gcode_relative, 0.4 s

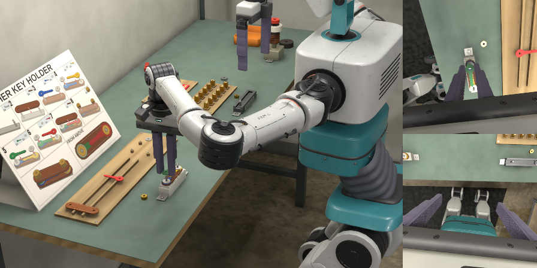R 304 27 266, 0 0 -100, 0 -100 0, 128. L 377 380 74, 0 0 -100, 99 12 0, 21. Base. Camera -460 1591 963, 45 -75 -47, -86 -50 -3

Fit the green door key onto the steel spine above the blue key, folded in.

T2 G91 G1 X0.5 Y-0.2 Z-5.1 A0.0 B0.0 C0.9 S15.2
